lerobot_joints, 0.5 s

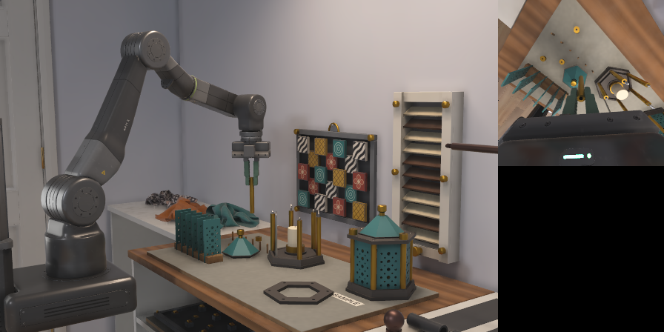R joints -13 39 69 0 72 -35, 621 65 1050, 0 0 -100, 75 -66 0, 13. Torso joints 484. Base. Camera -364 -1486 1325, 53 84 -12, 85 -53 -1
{"j1.pos": -13.2, "j2.pos": 38.8, "j3.pos": 68.7, "j4.pos": 0.0, "j5.pos": 72.4, "j6.pos": -35.1, "grip.pos": 12, "t1.pos": 484.0, "forward.pos": 0.0, "left.pos": 0.0, "turn_left.pos": 0.0}

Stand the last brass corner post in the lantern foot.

{"j1.pos": -2.3, "j2.pos": 34.5, "j3.pos": 68.5, "j4.pos": -0.1, "j5.pos": 77.0, "j6.pos": -46.0, "grip.pos": 7, "t1.pos": 484.0, "forward.pos": -0.1, "left.pos": 0.0, "turn_left.pos": 0.0}
